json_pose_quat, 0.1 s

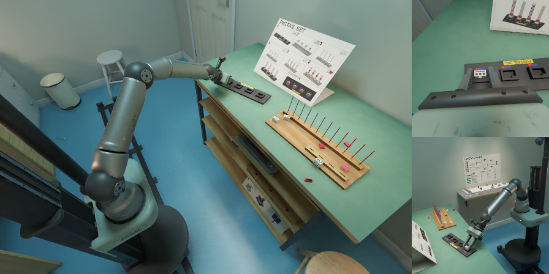R 772 366 39, 75 26 -61, 33 -94 1, 34. Base. Camera 224 -435 697, 26 58 -77, 87 -49 -8
{"arm": {"position": [0.772, 0.366, 0.039], "rotation": [0.070, -0.884, -0.152, -0.436], "gripper": 0.034}, "base": [0.000, 0.000, 0.000]}

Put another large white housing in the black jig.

{"arm": {"position": [0.765, 0.348, 0.058], "rotation": [0.069, -0.890, -0.150, -0.424]}}
